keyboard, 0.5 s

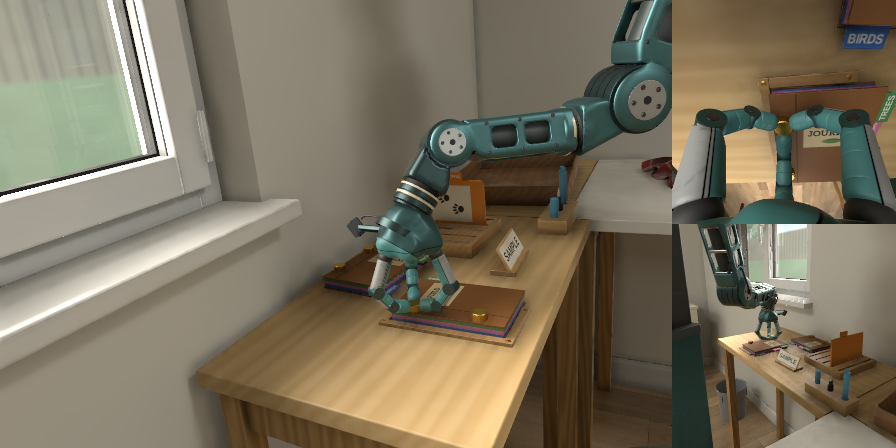R 74 352 698, -1 100 -1, 91 1 41, 16, tips 0 -16 136, 14 8 136, -15 9 136. Base. Camera 374, -4 28 96, 99 12 0

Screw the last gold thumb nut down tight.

> z6 thumb 0 -12 6 index 15 8 9 middle -15 10 10
